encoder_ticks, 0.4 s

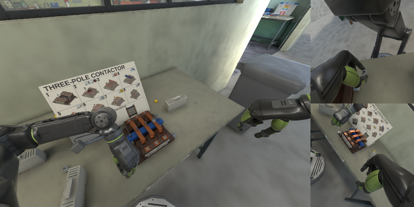R joints 129 88 -111 125 118 -71 -27, 335 -276 212, 0 0 -100, 43 90 0, 18, tips 15 24 124, 15 70 125, 6 44 74, -10 40 66, -21 39 60. L joints 58 54 -72 130 106 -79 -45, 221 130 53, -20 11 -97, 49 87 0, 6, tips 15 -31 124, 16 -58 126, 6 -44 66, -10 -41 59, -22 -40 53. Torso joints 412. Base. Camera 103 7 535, 72 7 -69, 9 -100 0
3513,3050,788,3468,3391,1245,1739,18,15,24,124,15,70,125,6,44,74,-10,40,66,-21,39,60,2712,2662,1231,3523,3258,1154,1536,6,15,-31,124,16,-58,126,6,-44,66,-10,-41,59,-22,-40,53,412,0,0,2048

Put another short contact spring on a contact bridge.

3513,3050,787,3468,3391,1246,1739,18,15,24,124,15,70,125,6,44,74,-10,40,66,-21,39,60,2817,2656,1294,3444,3304,1196,1745,0,15,-39,122,17,-51,124,6,-44,66,-10,-42,58,-21,-40,53,412,0,0,2048
